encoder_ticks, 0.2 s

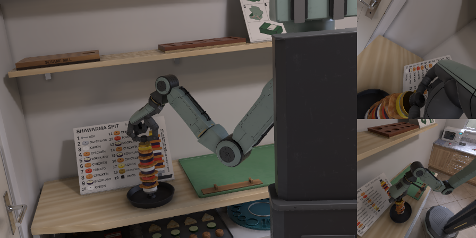R joints -61 32 104 5 -98 -21, 366 565 1128, 16 -2 -99, 16 99 0, 11, tips 23 34 129, 24 76 131, 8 53 78, -13 49 71. Torso joints 748. Base. Camera -1034 226 1617, 95 13 -28, 11 -99 -9
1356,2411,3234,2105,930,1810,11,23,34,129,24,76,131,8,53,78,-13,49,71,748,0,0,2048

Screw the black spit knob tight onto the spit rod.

1293,2412,3232,1909,919,2020,0,23,42,125,26,65,126,8,53,77,-13,50,68,748,0,0,2048
